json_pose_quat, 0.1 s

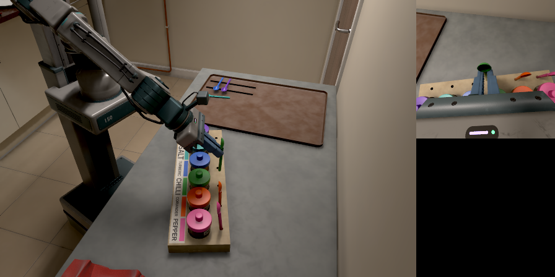R 680 -94 142, 55 40 -73, 59 -81 -1, 6. Base. Camera 1032 -592 679, -47 61 -63, 80 60 -1
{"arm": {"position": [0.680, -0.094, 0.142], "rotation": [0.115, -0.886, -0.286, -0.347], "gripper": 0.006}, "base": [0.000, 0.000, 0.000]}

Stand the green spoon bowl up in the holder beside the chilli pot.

{"arm": {"position": [0.687, -0.114, 0.139], "rotation": [0.125, -0.876, -0.298, -0.358], "gripper": 0.000}}
